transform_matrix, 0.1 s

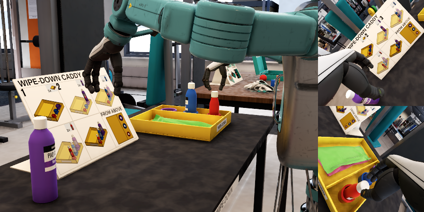R 474 -356 166, 1 0 -100, 91 41 1, 31, tips 14 22 124, 19 68 126, 4 68 126. L 530 362 252, 0 0 -100, -98 17 0, 61, tips 15 -9 125, 21 -84 125, 4 -85 125. Base. Camera 15 1077 384, 44 -87 -20, -89 -45 0
right matrix: -0.407 0.913 0.010 0.474 0.913 0.407 0.003 -0.356 -0.001 0.010 -1.000 0.166; gripper: 0.031; thumb: 0.014 0.022 0.124; index: 0.019 0.068 0.126; middle: 0.004 0.068 0.126
left matrix: -0.174 -0.985 -0.001 0.530 -0.985 0.174 -0.003 0.362 0.003 0.001 -1.000 0.252; gripper: 0.061; thumb: 0.015 -0.009 0.125; index: 0.021 -0.084 0.125; middle: 0.004 -0.085 0.125
base: 0.000 0.000 0.000

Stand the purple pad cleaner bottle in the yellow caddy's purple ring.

right matrix: -0.407 0.913 0.008 0.473 0.913 0.407 0.003 -0.351 -0.001 0.009 -1.000 0.205; gripper: 0.058; thumb: 0.015 0.008 0.124; index: 0.020 0.084 0.126; middle: 0.004 0.084 0.126
left matrix: -0.026 -1.000 0.007 0.554 -1.000 0.026 0.001 0.407 -0.001 -0.007 -1.000 0.252; gripper: 0.060; thumb: 0.015 -0.010 0.124
